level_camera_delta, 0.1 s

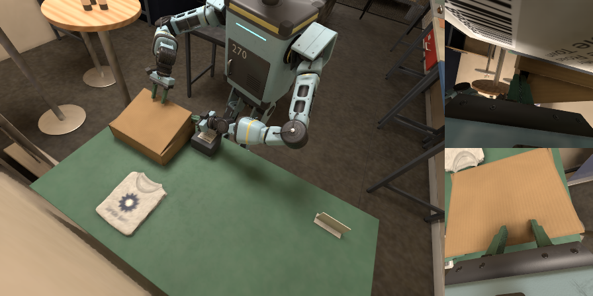R -247 732 809, -24 88 -40, -86 -1 51, 50. L -76 786 744, -80 36 49, -51 4 -86, 2. Base. Camera 900, 8 81 58, 99 -10 0

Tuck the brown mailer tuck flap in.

R499502498500500500500 L500500500498500501498 B500500500
